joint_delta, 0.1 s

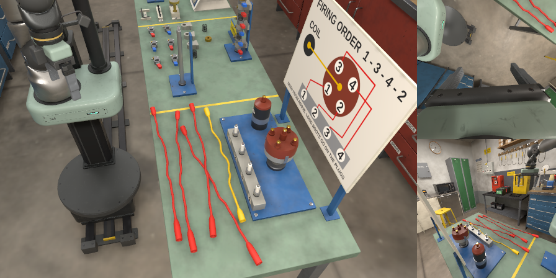R joints -28 -12 -3 119 -5 69 -94, 348 125 295, 11 -3 -99, 85 52 8, 110. Torso joints 472. Base. Camera 1053 342 832, -64 14 -76, 21 98 1

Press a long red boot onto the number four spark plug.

R500500500500500501500500 B543500500
